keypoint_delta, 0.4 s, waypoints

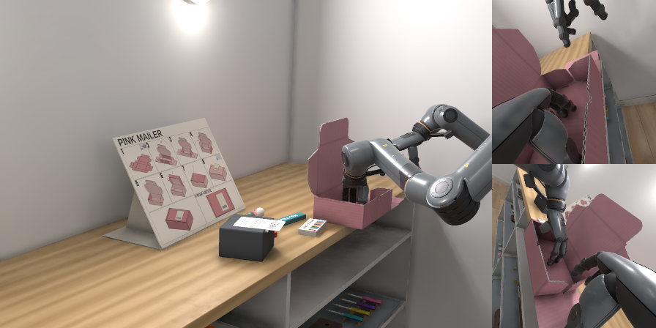R 475 448 1909, -17 98 -2, -96 -17 -22, 82, tips 19 -31 113, 28 96 125, 6 41 64, -13 49 116. L 341 537 1766, 7 100 1, -5 1 -100, 90, tips 17 6 124, 28 -100 125, 6 -100 125, -17 -100 121. Base. Camera 1406, 0 22 98, 100 -2 0

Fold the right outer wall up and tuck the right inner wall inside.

R617539547429503514456461500t500500500i500500500m500499501r500500501 L499512504503494484504505493t500499500i500500500m500496501r500500500 B500500500
